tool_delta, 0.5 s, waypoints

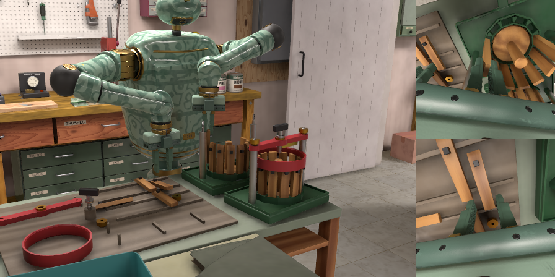R -142 480 1403, 2 100 2, 85 -3 53, 34. L 4 385 1521, 0 100 -4, 100 1 6, 11. Base. Camera 570, 0 26 96, 100 -1 0

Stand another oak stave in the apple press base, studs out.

R503502508504499494500 L500504508500500500489 B500500500
